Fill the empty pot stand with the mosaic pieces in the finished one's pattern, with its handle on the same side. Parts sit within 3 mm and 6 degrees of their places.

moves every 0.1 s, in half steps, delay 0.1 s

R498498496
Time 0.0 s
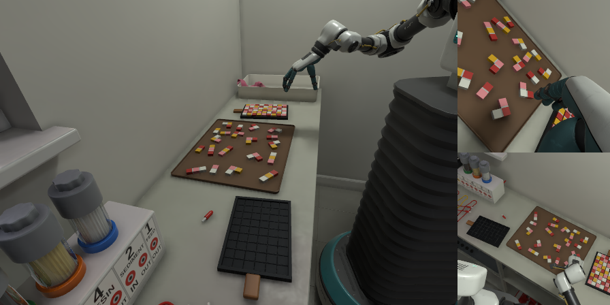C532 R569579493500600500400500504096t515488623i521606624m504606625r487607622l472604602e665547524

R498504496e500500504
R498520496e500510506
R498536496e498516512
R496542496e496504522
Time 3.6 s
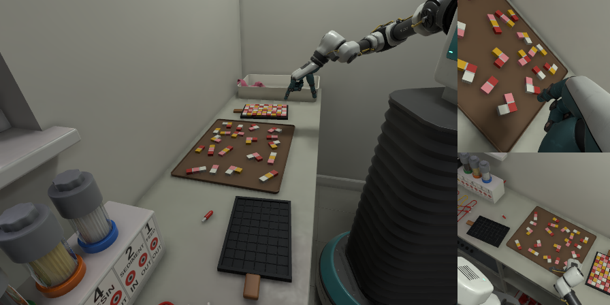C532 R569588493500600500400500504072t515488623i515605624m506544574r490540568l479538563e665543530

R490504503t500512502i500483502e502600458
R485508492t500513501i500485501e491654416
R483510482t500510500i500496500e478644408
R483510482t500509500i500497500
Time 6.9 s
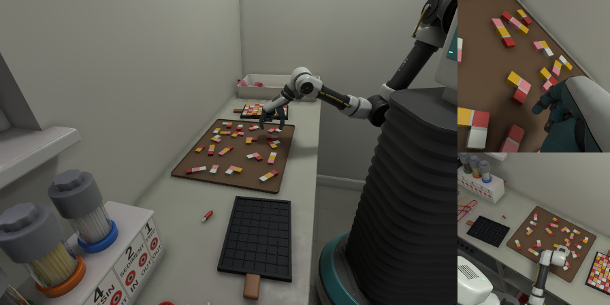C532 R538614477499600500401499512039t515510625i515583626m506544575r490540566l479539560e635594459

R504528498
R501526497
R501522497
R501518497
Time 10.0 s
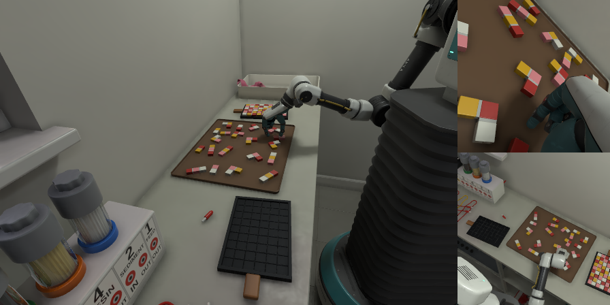C532 R538621477499600500401499512028t515509624i516559626m506544575r490540566l479539560e636595459

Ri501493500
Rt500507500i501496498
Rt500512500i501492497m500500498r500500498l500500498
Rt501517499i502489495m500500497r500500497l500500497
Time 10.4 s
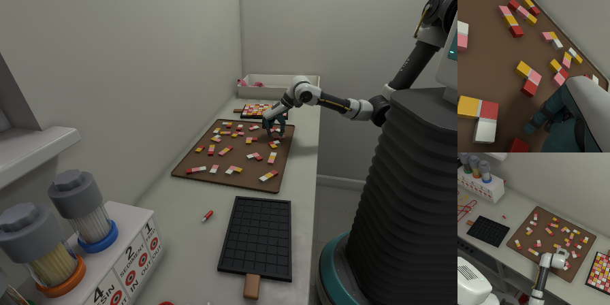C532 R538622477499600500401499512024t515509624i517552626m506544575r490540566l479539560e636595459

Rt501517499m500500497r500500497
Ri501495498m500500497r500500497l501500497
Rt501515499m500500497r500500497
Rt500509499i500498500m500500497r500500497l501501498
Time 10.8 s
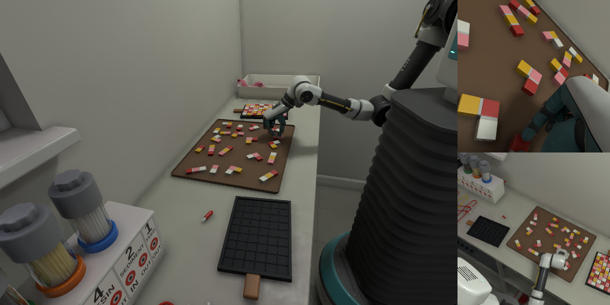C532 R538622477500600500401500512008t516520623i518542621m506544571r490540563l479539557e637595459

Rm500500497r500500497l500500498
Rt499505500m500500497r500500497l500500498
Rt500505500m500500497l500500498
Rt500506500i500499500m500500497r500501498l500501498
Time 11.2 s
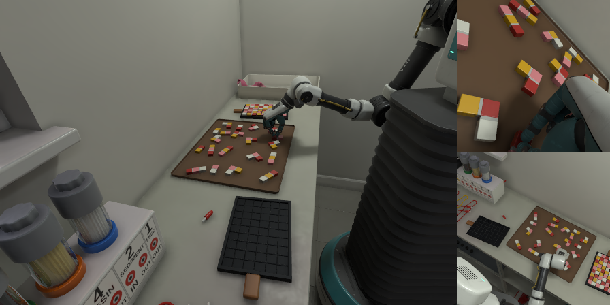C532 R538622477499600500401499512001t516527622i519540621m506544567r490540559l479540554e637595459

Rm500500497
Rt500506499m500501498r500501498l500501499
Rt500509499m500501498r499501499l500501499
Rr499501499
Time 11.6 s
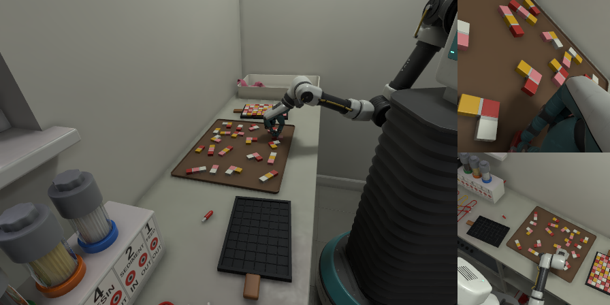C532 R538622477499600500401499512000t516527623i519540622m506545563r490541557l479541552e637595459

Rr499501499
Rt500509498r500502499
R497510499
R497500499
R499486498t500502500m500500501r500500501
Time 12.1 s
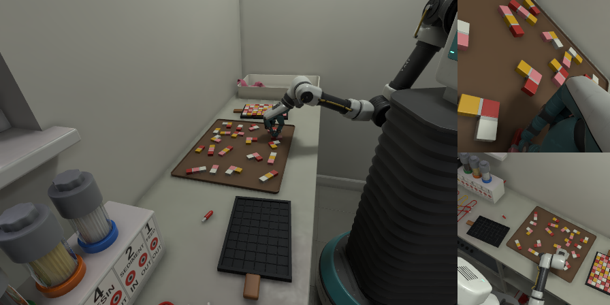C532 R538622477499600500401499512000t515531623i518542622m506545562r490543556l478542551e637595459

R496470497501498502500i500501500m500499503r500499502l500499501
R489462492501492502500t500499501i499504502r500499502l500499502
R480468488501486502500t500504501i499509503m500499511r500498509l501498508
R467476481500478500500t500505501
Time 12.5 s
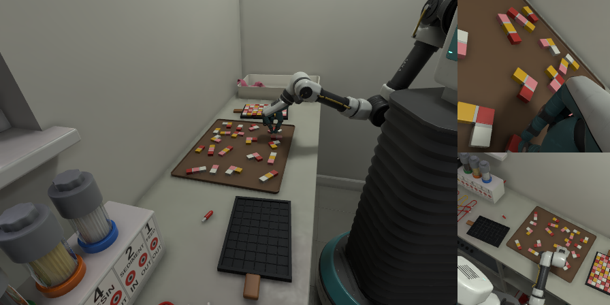C532 R536617476499600500400499508000t515529624i518543623m506544565r490542558l478541553e635594459

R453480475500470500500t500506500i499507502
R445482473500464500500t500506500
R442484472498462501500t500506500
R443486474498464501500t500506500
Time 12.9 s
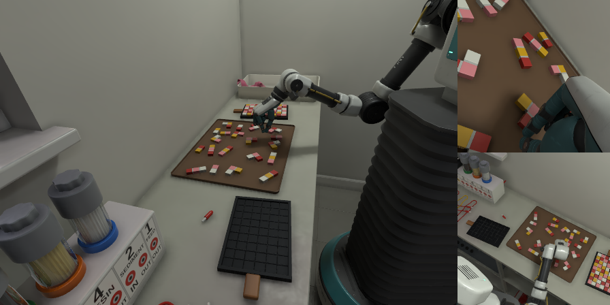C532 R527614472499600500401499487000t515535625i517547624m506544574r490541566l479539559e626591460

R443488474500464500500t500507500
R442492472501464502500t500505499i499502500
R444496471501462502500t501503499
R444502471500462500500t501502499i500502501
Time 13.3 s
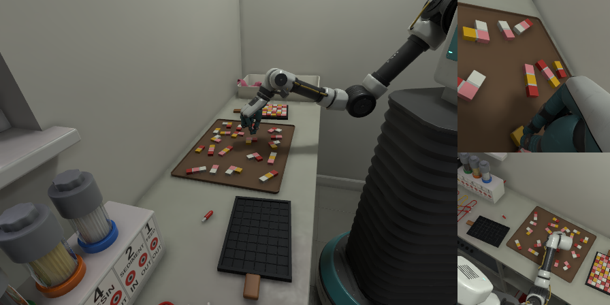C532 R515613467499600500407499463000t514537625i517549625m506544574r490541566l479539559e613584460

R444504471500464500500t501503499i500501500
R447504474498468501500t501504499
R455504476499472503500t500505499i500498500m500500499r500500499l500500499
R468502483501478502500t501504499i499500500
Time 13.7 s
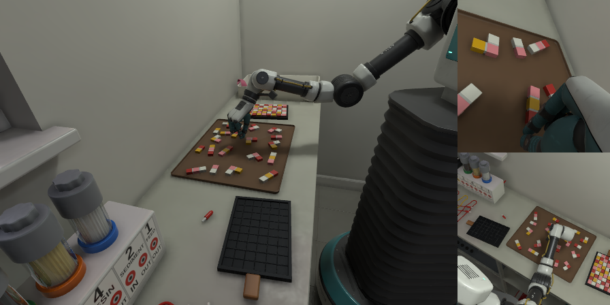C532 R503614462499600499419499441000t515537625i517549625m506544574r490541566l479539559e600573460

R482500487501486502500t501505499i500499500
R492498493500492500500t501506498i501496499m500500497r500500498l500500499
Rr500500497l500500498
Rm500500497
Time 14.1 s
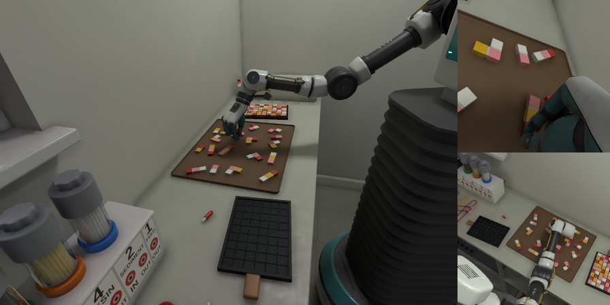C532 R500615460499600499425499434000t515539625i517550625m506544572r490541564l479539558e594566460

Rm500500497r500501498l500501498
hold
R504496500501502502500t500504499i500497499
R516494505500508500500t500496500i499506501m500500501r500500501l501500500
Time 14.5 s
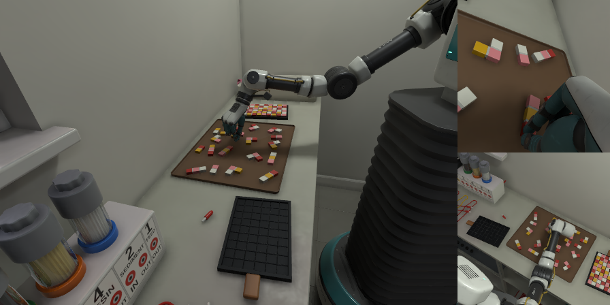C532 R500615460499600499425499434000t515539625i517550625m506544569r490541561l478540556e593565460

R532490510500516500500t500481501i498521502m500500504r500499503l500500502
R550486516500526500500t500472500i498531500m500500505r500498503
R563486521500534500500i499524499m500500504r500499503
R569488522500538500500t500486499i499516498r500500502l500500501
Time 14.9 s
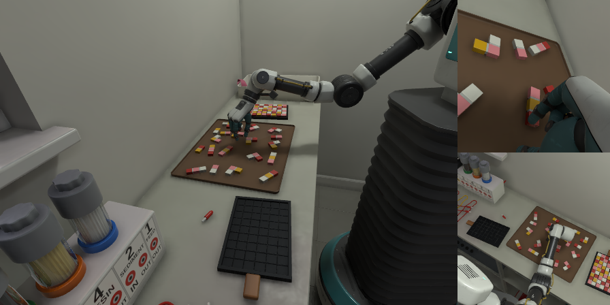C532 R507613463499600499417498445025t515518625i515574627m506544573r490540564l478540557e601573460

R569490522500538500500l501499502
R570494524500536500500i500503500
R570498524500536500500
R570502524502536499500
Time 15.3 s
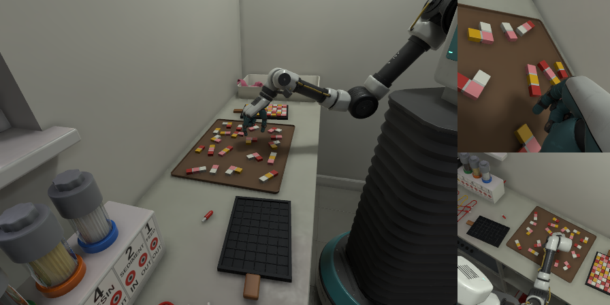C532 R522612468498600499404498471039t514509624i515584625m506544574r490540566l479539559e619587461

R570506524502538499500
R570510524500538500500
R567512523500536500500
R556512520502530499500
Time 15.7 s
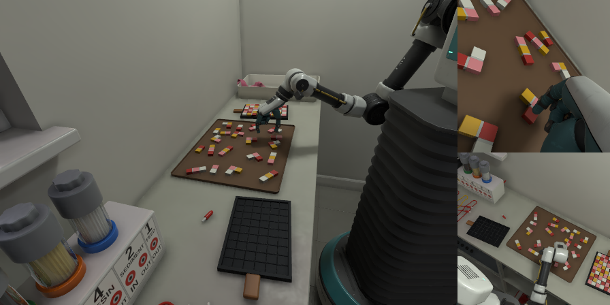C532 R534614473498600500400498494039t514509624i515584625m506544574r490540566l479539559e630592460

R546512514502524499500
R532508510500516500500
R519504506500510500500
R508500502
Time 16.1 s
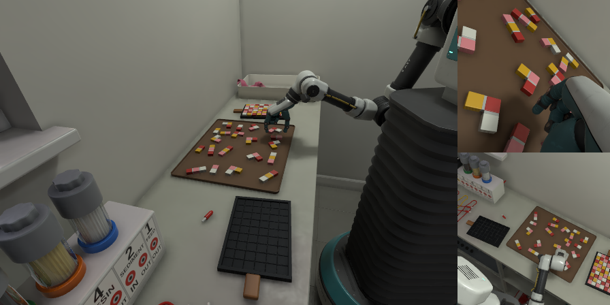C532 R542617476498600500400498509039t514509624i515584625m506544574r490540566l479539559e640596459

R504498498
hold
hold
R499508498499500498500
R497518499
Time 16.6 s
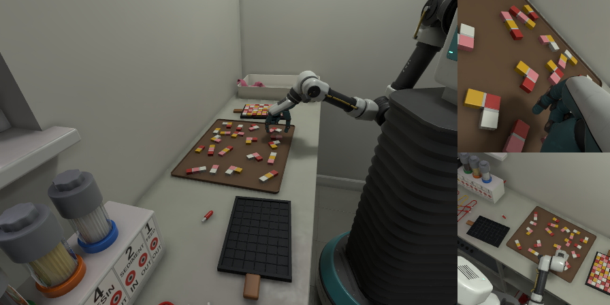C532 R543617476498600500401498510039t514509624i515584625m506544574r490540566l479539559e641596459

R498522501
R502520499
R502516499
R501514497
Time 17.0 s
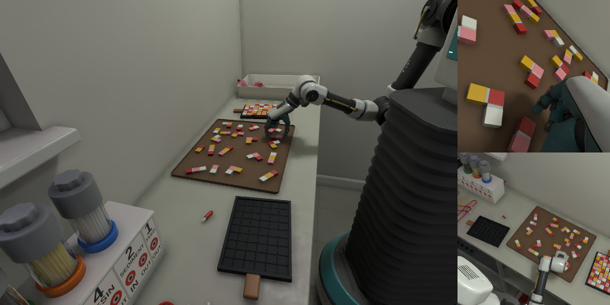C532 R543622476499600500401499510039t514509624i515584625m506544574r490540566l479539559e642596460

R501512497
R501508497
R501504497
hold
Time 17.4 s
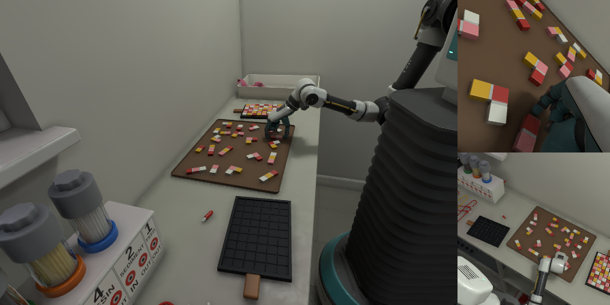C532 R543624476499600500401499510039t514509624i515584625m506544574r490540566l479539559e643596459

Rt501501500
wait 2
R501496497
R501494497
Rt501501500
hold
Rt500504500i500495500
R502496499t500504500
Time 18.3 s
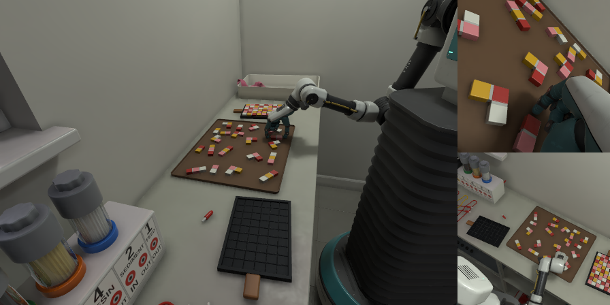C532 R543624476499600500401499510038t515510624i515584625m506544574r490540566l479539559e642596459

Rt500504500i500495500
Rt500504500i500495500
Rt500504500i500495500
Rt500504500i500495500
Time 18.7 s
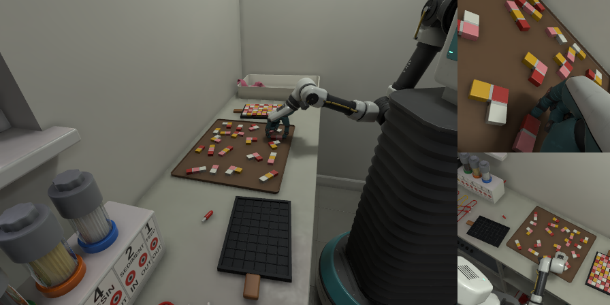C532 R543624476499600500401499510031t515515624i515578626m506544574r490540566l479539559e643596459

Rt500499500i500499500
Rt500504499i500495499
Rt500509499i501491499m500500497r500500497l500500498
Rt501512498i501489498
R501494497m500500497r500500497l501500497
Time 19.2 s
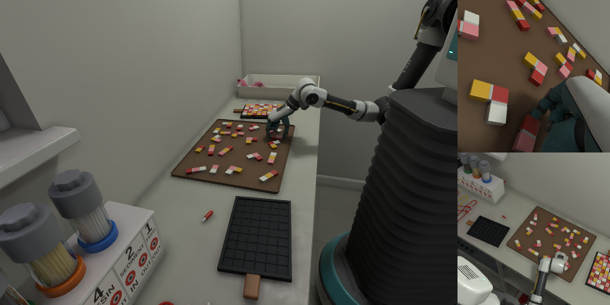C532 R543624476499600500401499510027t515517624i515574625m506544572r490540564l479539558e643596459

R501486497t501513499i501488498m500500497r500500497
R501476497502498499500m500500497r500500497l501501498
R499466498m500500497r500500497l500500498
R498462496500496500500m500500497r500500497l500500498
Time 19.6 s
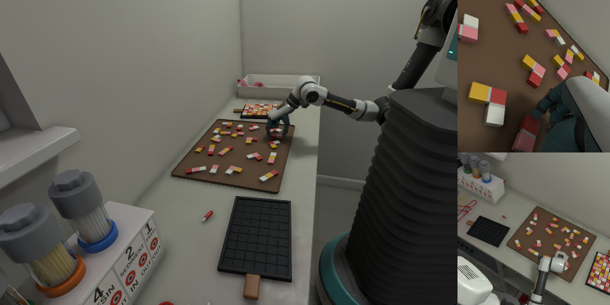C532 R543621476499600500400499510027t515517625i515574625m506544569r490540561l479540555e642596459

R494470492500490500500
R489478488500482500500m500500497r500501497l500501498
R483484484500472500500
R476486481500466500500
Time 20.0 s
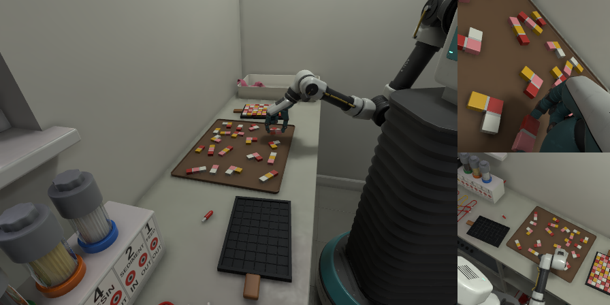C532 R540616474499600500400499498026t515518625i515574625m506544565r491541557l479540553e638595461

R475488479500464500500t500512498m500501498r499501499l500501498
R474488477500464500500
R475490479500464500500
R475492479498462501500r500502499
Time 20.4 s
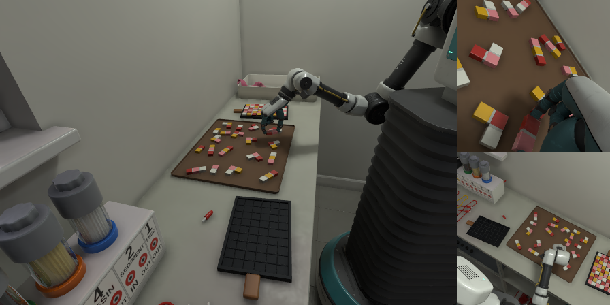C532 R536614471499600500403499476027t515518625i515574625m506545563r490541556l478541551e633593463

R477494478498462501500
R476494477500462500500
R476496477500464500500
R477496478500464500500
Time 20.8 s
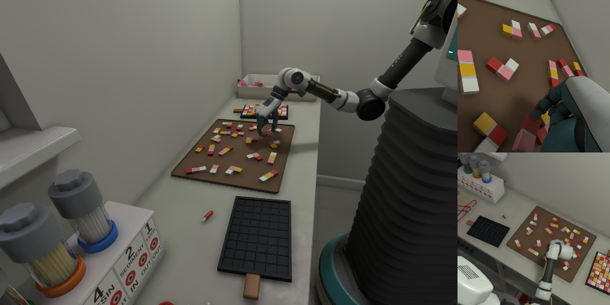C532 R531614467499600500413499451027t515518625i515574625m506545563r490543556l478541551e625590465

R475498479500464500500
R475500479500464500500
R481500481498468501500
R485500485498476501500
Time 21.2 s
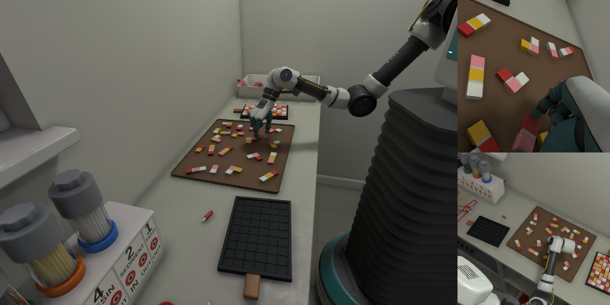C532 R525614463500600499428499431027t515518625i515574625m506545563r490543556l478541551e617585465

R490498490501484502500
R494498492501490502500
hold
R501496497500498500500
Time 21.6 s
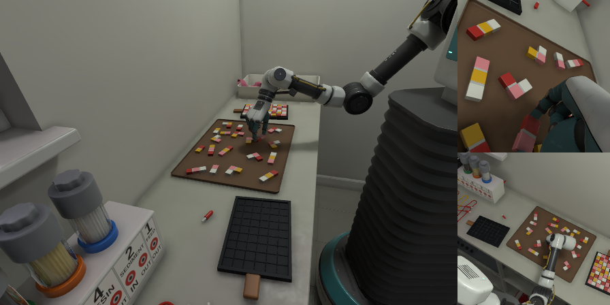C532 R523615461499600499435499424027t515518625i515574625m506545563r490543556l478541551e613583465

hold
hold
hold
B501502503
B504509514
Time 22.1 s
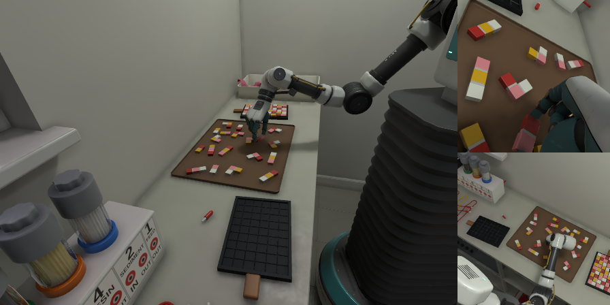C532 R523615461499600499436499423027t515518625i515574625m506545563r490543556l478541551e612582465

B507519529
B510529542
B513538554
B515543563
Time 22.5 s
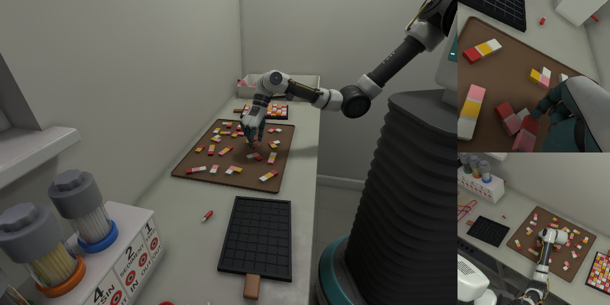C532 R517615443499600499442498419027t515518625i515574625m506545563r490543556l478541551e605582453

B516547570
B515548570
R505496505 B515548569
B514543564
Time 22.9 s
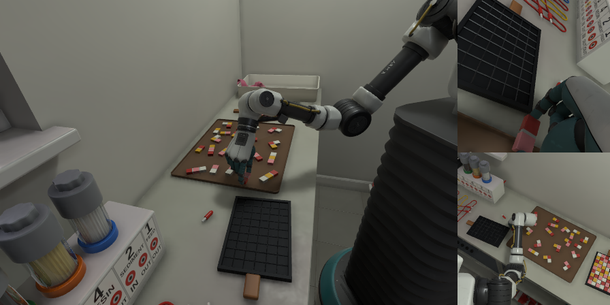C532 R505615392499600499460499408027t515518625i515574625m506545563r490543556l478541551e590582420

B513538557
B511531547
B507522532
B504512518
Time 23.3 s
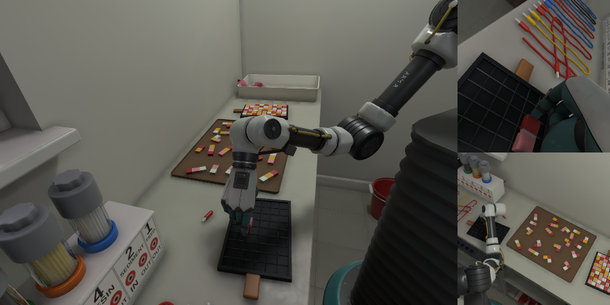C532 R505615347499600499477499403027t515518625i515574625m506545563r490543556l478541551e583583391

hold
hold
hold
hold
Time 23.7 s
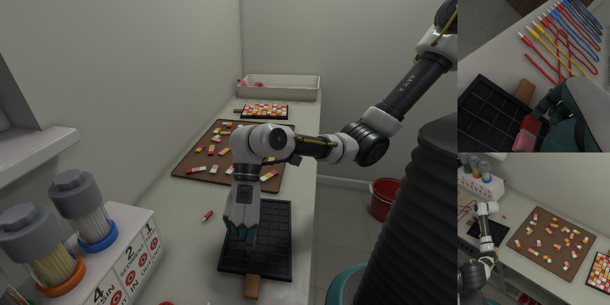C532 R506615340499600499480499402027t515518625i515574625m506545563r490543556l478541551e582583386

hold
hold
hold
hold
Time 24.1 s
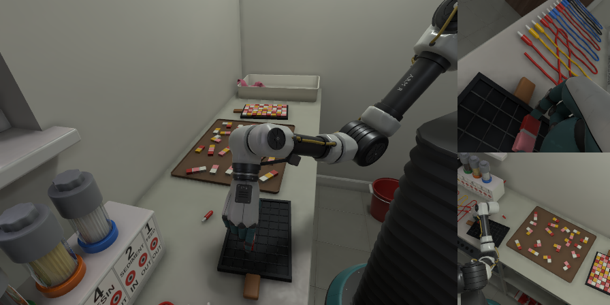C532 R505615340499600499480499402027t515518625i515574625m506545563r490543556l478541551e582582385

hold
hold
hold
R500506502500502500500
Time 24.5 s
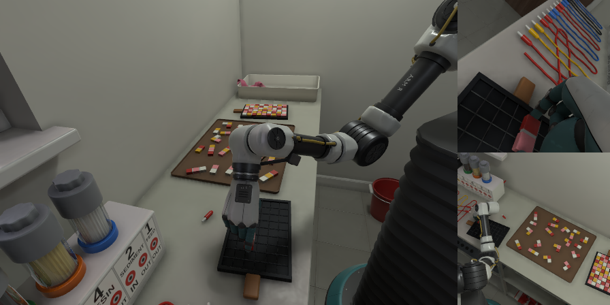C532 R505615340499600499480499402027t515518625i515574625m506545563r490543556l478541551e582583385

R498516504
R500514504500502500500
hold
hold
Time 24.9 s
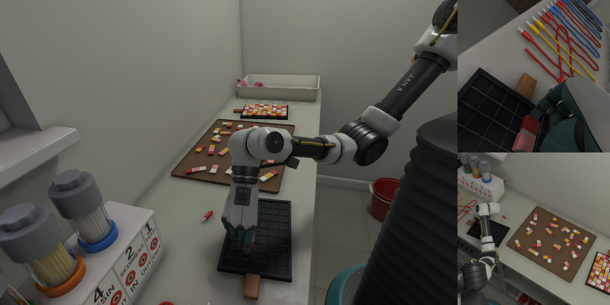C532 R505617341500600499479499402027t515518625i515574625m506545563r490543556l478541551e582583386

hold
R506500492500498500500
R508504486500496500500
R508510488
R504514494
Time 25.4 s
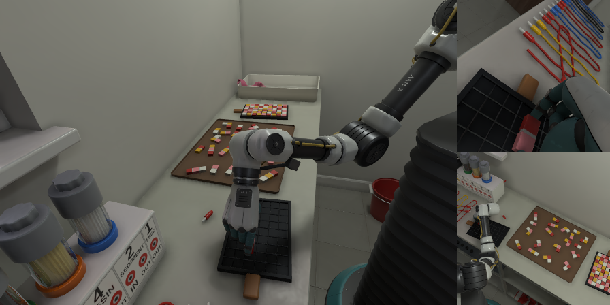C532 R505618340500600499480499402027t515518625i515574625m506545563r490543556l478541551e583583385

R502514500
R502512500
R502508500
R502504500t501509499i501491499
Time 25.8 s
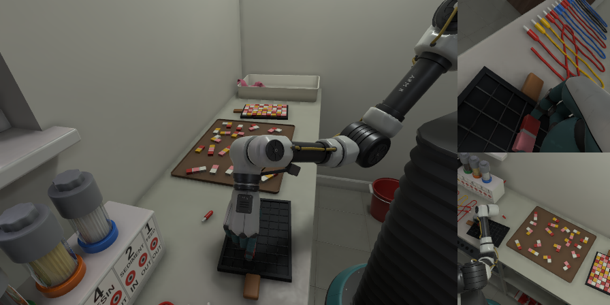C532 R506622339500600499480499402027t515518625i515574625m506545563r490543556l478541551e583583385

R502500500t500503500i500497500
Rt500499500i500501500
Rt500497500i500503500
Rt500495500i500505500
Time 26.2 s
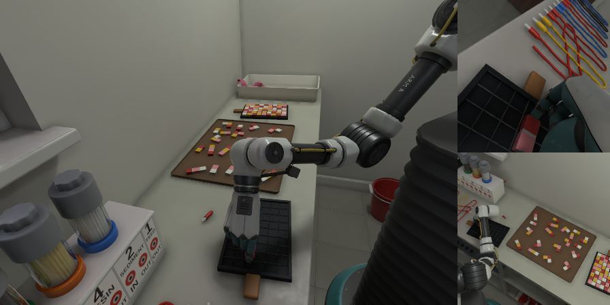C532 R506623339500600499480499402028t515517625i515575626m506545563r490543556l478541551e583583385

Rt500495500i500506500m500499505r500498504l500500503
R502496498t500497500i500503500m500498507l500499503
Rt500500499m500498508r500498507l501498506
Rm500500506r500500504l500499504
